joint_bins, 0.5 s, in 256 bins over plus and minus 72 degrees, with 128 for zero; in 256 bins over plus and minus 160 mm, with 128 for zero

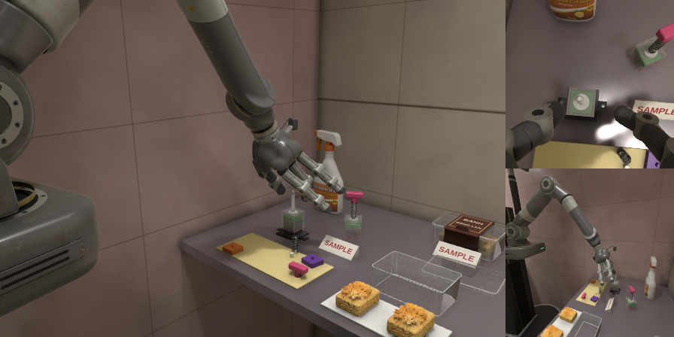R joints -5 42 -8 103 -8 7 107, 740 -34 127, 49 -10 -87, -20 -98 0, 54, tips 0 -39 176, 30 125 157, 0 37 178, -30 124 157. Torso joints 771. Camera -133 -489 454, 81 53 -26, 54 -84 -2

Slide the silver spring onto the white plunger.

132 125 122 160 132 76 139 90 128 128 128 128 128 128 128 128 128 128 128 128 128
